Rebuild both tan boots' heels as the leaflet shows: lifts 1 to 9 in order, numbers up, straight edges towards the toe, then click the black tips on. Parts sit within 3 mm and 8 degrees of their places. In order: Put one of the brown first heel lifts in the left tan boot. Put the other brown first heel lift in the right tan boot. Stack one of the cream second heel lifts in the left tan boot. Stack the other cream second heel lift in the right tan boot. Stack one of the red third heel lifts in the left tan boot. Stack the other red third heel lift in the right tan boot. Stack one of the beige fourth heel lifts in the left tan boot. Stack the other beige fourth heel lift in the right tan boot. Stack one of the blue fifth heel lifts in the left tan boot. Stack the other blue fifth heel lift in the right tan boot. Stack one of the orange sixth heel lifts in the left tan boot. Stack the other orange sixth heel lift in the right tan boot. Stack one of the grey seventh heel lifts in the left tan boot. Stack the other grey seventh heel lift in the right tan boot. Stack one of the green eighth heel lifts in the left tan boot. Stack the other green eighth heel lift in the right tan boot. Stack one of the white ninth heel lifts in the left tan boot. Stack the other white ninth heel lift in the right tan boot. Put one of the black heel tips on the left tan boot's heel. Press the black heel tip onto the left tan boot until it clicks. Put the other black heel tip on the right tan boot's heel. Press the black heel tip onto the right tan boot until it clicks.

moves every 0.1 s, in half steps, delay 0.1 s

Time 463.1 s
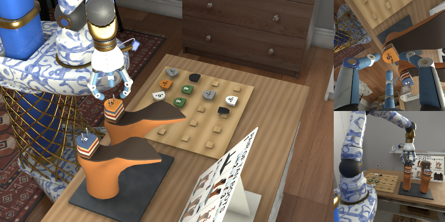C542 R456703505501600499512499401052t500466647i529517647m471517646e431620584

R571476576e523502531
R580502594
R575522600
R567536604503500499500
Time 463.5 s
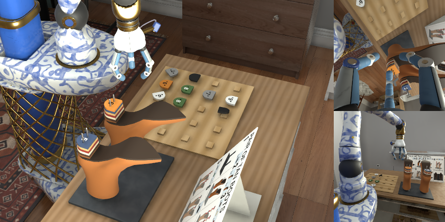C542 R473703522500600499512499401052t500466647i529517647m471517646e426617592

R559546610
R550552611
R541558612500500500500
R534564609
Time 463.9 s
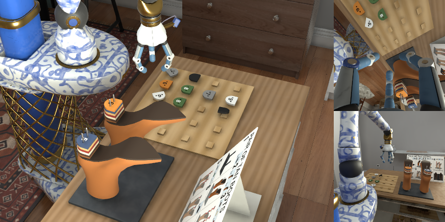C542 R484713542500600499512499401052t500466647i529517647m470517646e423616595

R526568609
R515572607
R510576605e578522549
R504582603503498499500
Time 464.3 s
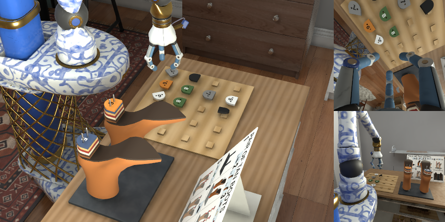C542 R490728565500600499512499401052t500466647i529517647m470517646e426617599

R500584596
R493588587
R491588575
R490578558
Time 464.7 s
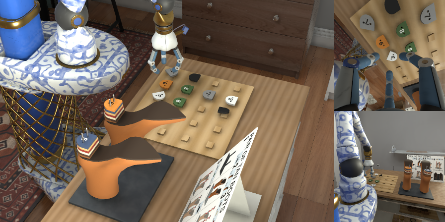C542 R490747584500600500513500401052t500466647i529517647m470517646e436620608

R492562535
R494540517
R495524507
R497514503
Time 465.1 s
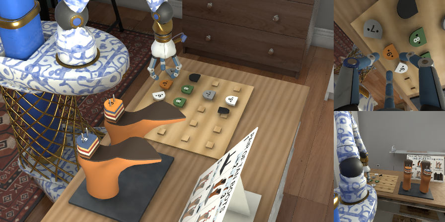C542 R489759591500600500513500401052t500466647i529517647m470517646e447626613

R497508501
hold
hold
R502520501
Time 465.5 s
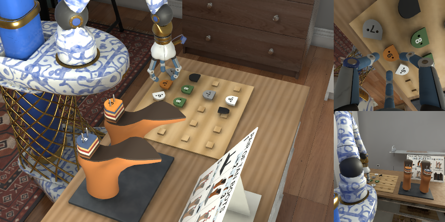C542 R489760591500600500513500401052t500466647i529517647m470517646e447626612

R504540501498500499500
R503546499
R498538499
R497522501
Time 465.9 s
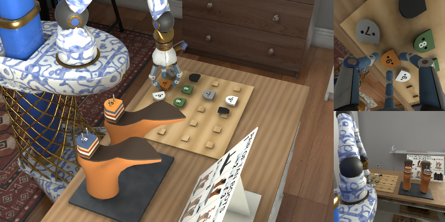C542 R490768591500600500513500401052t500466647i529517647m470517646e454630612

hold
hold
hold
R498502499t500503500i498499500m502499500
Rt500505500i496498500m504498500
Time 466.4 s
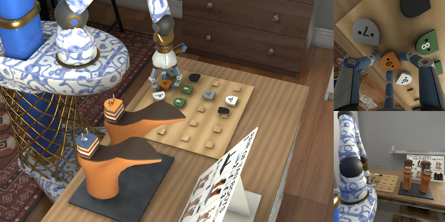C542 R490770591500600500513500401052t500466647i529517647m470517646e456631611

R497504501t500505500i496498500m504498500
Rt500505500i496497500m504498500
Rt500505500i496497500m504498500
R497496501t500501500i499499500m501499500
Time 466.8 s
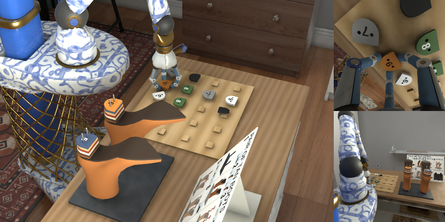C542 R490770591500600500513500401043t500471647i526515647m474515646e457631611

R497478501t500506498i493496497m506496498
R497454501t500512495i485492493m514491494
R498422499t500516493i480489491m519489491
R499394496
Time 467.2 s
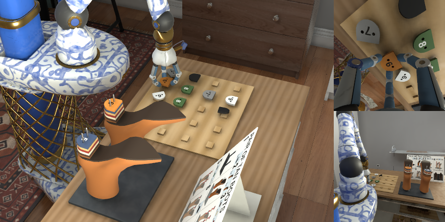C542 R490765591500600500513500401040t500473647i524514646m475514646e452629612

R500376489
R502366484499500502500
R502366475i482488492
R503368467
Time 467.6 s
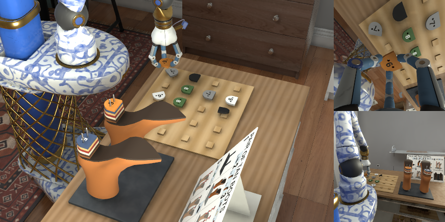C542 R491737588501600501513501401039t500474646i524514646m476514646e425617605

R506370453
R507376443499502502500
R508388429
R506400415
